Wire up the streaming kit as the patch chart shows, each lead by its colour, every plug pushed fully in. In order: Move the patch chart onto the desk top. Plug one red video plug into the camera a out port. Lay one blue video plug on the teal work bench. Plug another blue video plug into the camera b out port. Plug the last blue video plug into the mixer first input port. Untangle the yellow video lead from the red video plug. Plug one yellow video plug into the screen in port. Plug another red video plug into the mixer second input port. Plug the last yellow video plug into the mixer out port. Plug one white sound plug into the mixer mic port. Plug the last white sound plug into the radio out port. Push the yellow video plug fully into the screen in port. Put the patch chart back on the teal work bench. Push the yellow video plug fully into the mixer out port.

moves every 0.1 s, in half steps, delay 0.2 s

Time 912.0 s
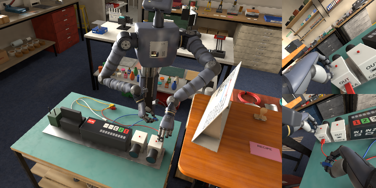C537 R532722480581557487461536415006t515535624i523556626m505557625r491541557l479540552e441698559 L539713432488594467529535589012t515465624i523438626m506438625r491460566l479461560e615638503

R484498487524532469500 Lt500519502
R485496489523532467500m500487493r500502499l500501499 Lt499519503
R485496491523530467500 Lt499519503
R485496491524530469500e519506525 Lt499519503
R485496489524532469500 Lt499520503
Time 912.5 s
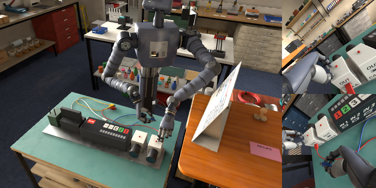C537 R528720477589534471455566440006t515534624i525554626m506557625r490542556l478541551e446700567 L539713432488594467529535589014t516467623i523438626m506438625r491460566l479461560e615638503

R487496488524532469500
R487496490522530469500 Lt499520503
R487496490522530469500 Lt498521503
R487494490524532469500
R487494490524532469500t504526489e536506520
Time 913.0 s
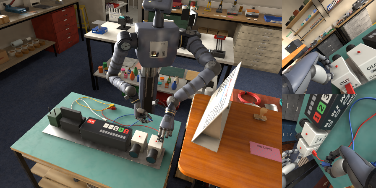C537 R523718474585515450466589469006t515534624i525554626m507557625r490543556l478542551e454702575 L539713432488593466529536589014t516467624i523438626m506438625r491460566l479461560e615638503

R489494489524530469500e537506515 Lt498522502
R488494487522530469500e542508513
R488496487520528470500
R489506485516522476500 Lt498522502
R492518481513516484500
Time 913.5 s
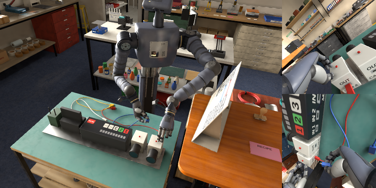C537 R519715471570505429490599496006t515534624i525554626m507557625r490543556l478542551e465704580 L539713432488593466529536589015t515467624i523438626m506438625r491460566l479461560e615638503

R491526478507510491500
R492532475504504494500t505526489 Lt498522503
R490538471
R490544470
R490542471501502502500
